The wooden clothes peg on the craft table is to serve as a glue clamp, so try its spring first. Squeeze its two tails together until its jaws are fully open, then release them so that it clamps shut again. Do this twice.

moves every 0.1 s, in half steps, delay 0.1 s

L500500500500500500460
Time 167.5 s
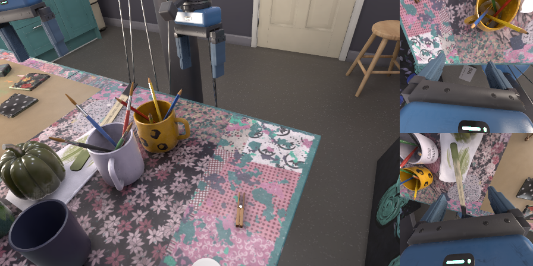C541 R407559391508599489401510512094e399524473 L495573387500599484429511569094e489539473

L512500492494498498460
L529500482486492496460
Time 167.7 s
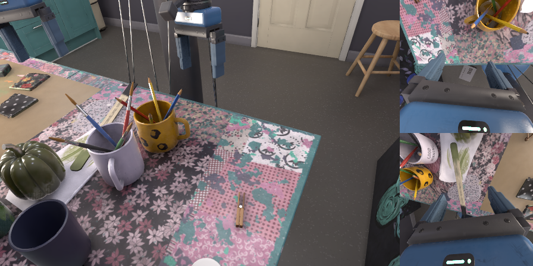C541 R407559391508599489401510512094e399524473 L495573387500599484429511569094e489539473

L545500469478488495500
L555500458470484494500
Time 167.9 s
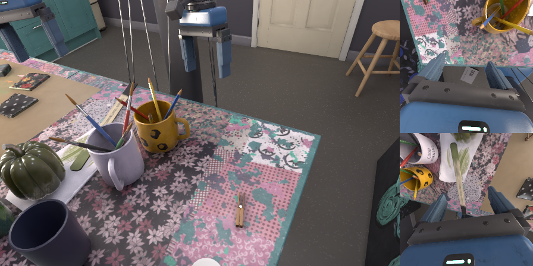C541 R407559391508599489401510512094e399524473 L500573384502597477426517565087e489539473

L558500449468482493460
L557500442468482493464
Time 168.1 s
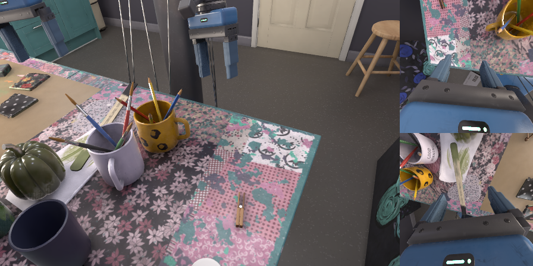C541 R407559391508599489401510512094e399524473 L506574379507594466423526558059e489539475

L554500434467480497500
L548500427468480499500
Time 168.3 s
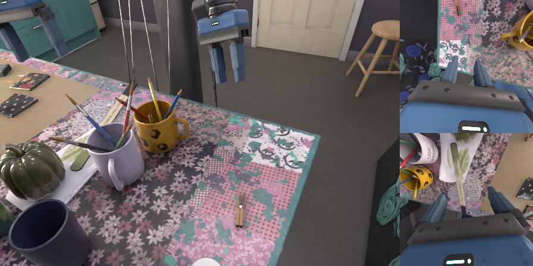C541 R407559391508599489401510512094e399524473 L512574372511589456420534549030e488539475

L539504417470478505500
L528512408472476510500
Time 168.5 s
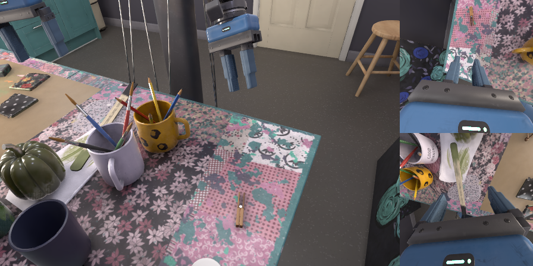C541 R407559391508599489401510512094e399524473 L516574366514585449417538541030e489539472

L508522404476478516500
L487534406480478522500
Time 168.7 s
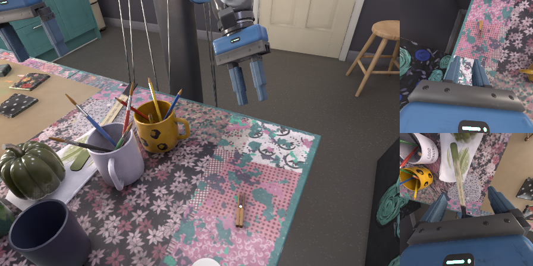C541 R407559391508599489401510512094e399524473 L520576353516578440411538526030e490539467

L471540419485480524500
L461542438493486521500
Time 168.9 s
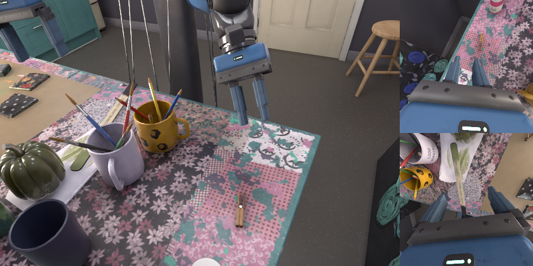C541 R407559391508599489401510512094e399524473 L519580343514576436406531516030e492539460

L461536458497490516500
L470528474497492512500
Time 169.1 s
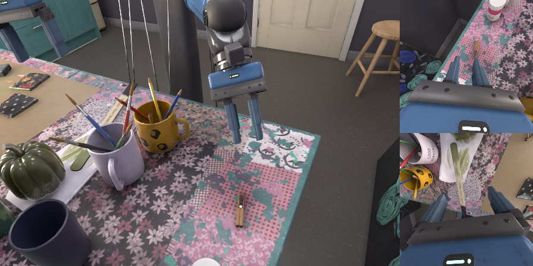C541 R407559390508599489401510512094e399524473 L515584338512575435404526512030e493538455

L479518487499496508500
hold
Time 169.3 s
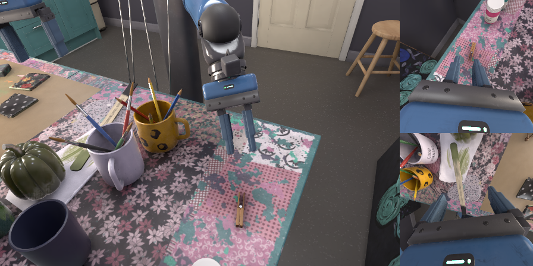C541 R407559391508599489401510512094e399524473 L512588335511575435403521508030e493538452

L498500499
hold
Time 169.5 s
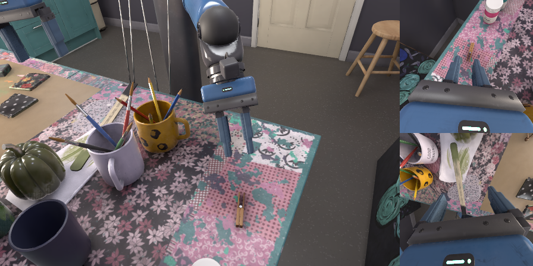C541 R407559391508599489401510512094e399524473 L511588334510576435402520508030e492537451

hold
R500504500 L500504500
R500518500e500518500 L500518500e499518502
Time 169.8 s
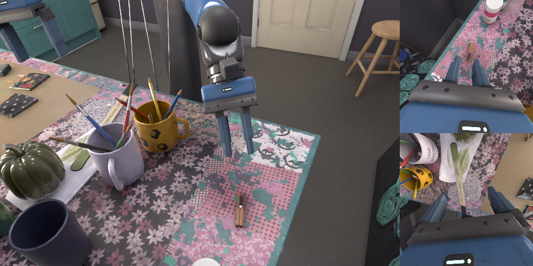C541 R407559391508599489401510512094e399524473 L511588334510575435402520508030e493537451

R499532502e500536500 L500532500e499536502
R499538502e500542500 L500538500e499544502
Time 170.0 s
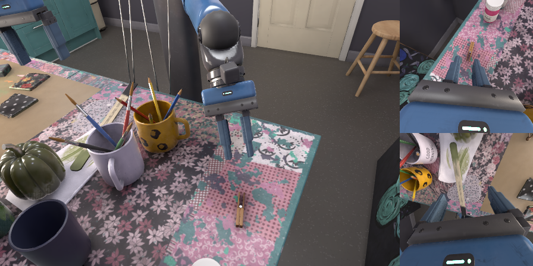C541 R407561391508599489401510512094e399526474 L511590334510575435402520508030e493539451

R501528498e501532498 L500528500e499534502
R500514500e501516498 L500514500e499518502
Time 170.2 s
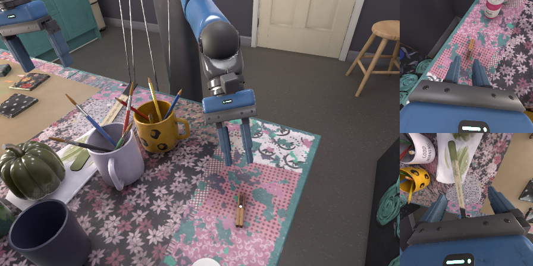C541 R407566391508599489401510512094e399531474 L511596334510576435402520508030e493544451

hold
hold
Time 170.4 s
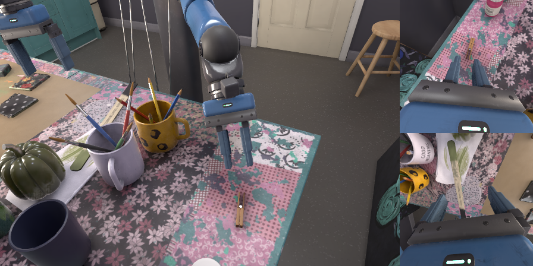C541 R407567391508599489401510512094e399533473 L511597334510576435402520508030e493546451

hold
hold
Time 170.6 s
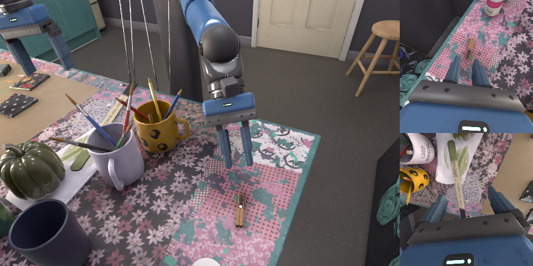C541 R407567391508599489401510512094e399533473 L511596334510575435402520508030e493546451

L500510494513500501500
L502518490524500504500
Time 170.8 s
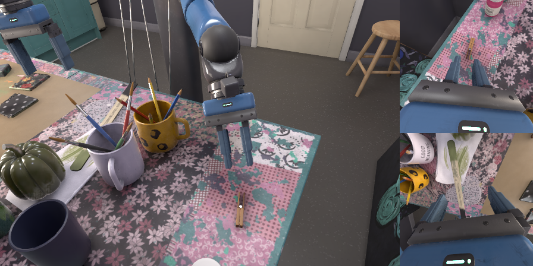C541 R407567391508599489401510512094e399533473 L511596334510575435402520508030e493546451

L503520488529502503500
L503522488531502504500
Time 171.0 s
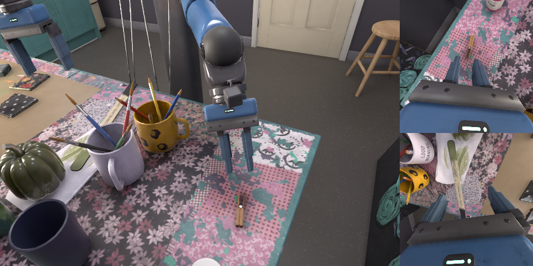C541 R407567391508599489401510512094e399533474 L511599333508583445402517511030e493545446

L502520490533502505500
L501518492533502505500
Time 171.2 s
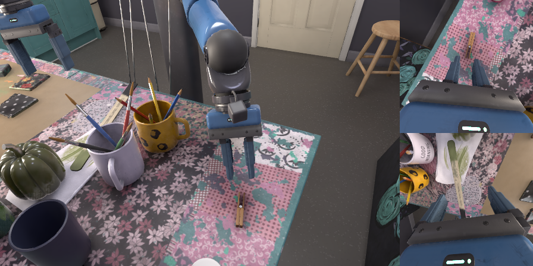C541 R407567391508599489401510512094e399533474 L512602331506589455402514513030e495542439

L501520492531502504500
R500500500 L502520494531502504500
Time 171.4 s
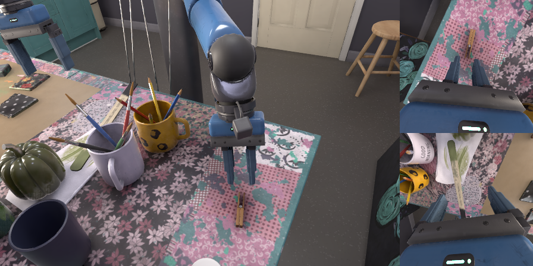C541 R407567391508599489401510512094e399533474 L512604330504594466402510516030e496539431

L502520496533502505500
L501520498531502504500
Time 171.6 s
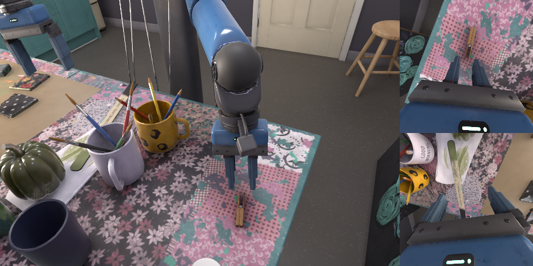C541 R407567391508599489401510512094e399533474 L512607330502597478402506518030e497535423

L501518498524502504500
L500516500516502503500
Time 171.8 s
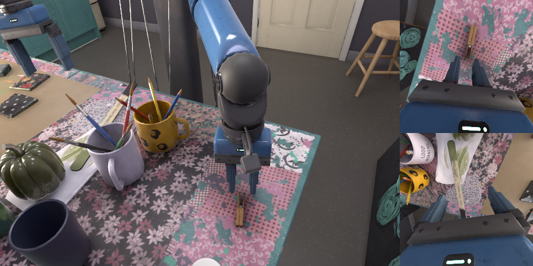C541 R407567391508599489401510512094e399533474 L512609330500599489402502519030e499529414

L499514502508500501500
L498512504
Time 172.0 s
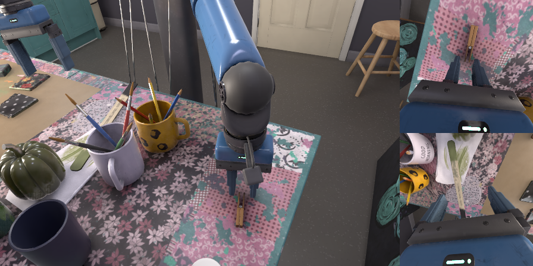C541 R407567391508599489401510512094e399533473 L512611329499600494402500519030e500523407

hold
hold
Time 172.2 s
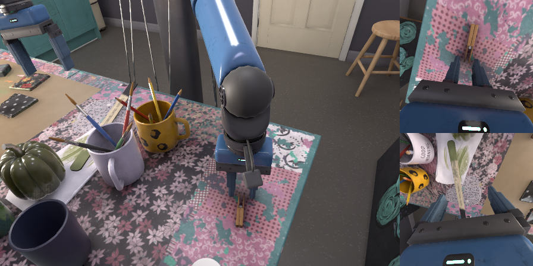C541 R407567391508599489401510512094e399533473 L512612330499600495402500519030e500521405

L501500498500500500470
hold
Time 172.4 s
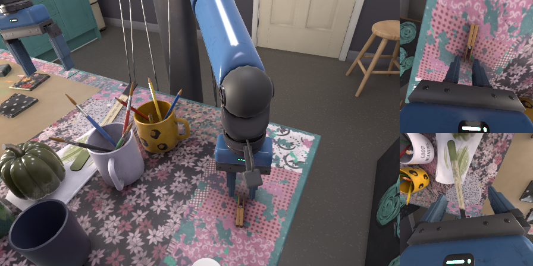C541 R407567391508599489401510512094e399533473 L512612330499600495402500519030e500522406

hold
hold
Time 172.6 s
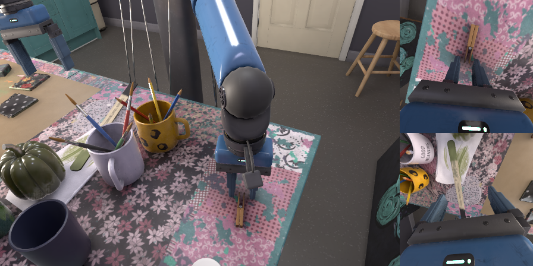C541 R407567391508599489401510512094e399533473 L512612329499600495402500519030e500521405

hold
hold
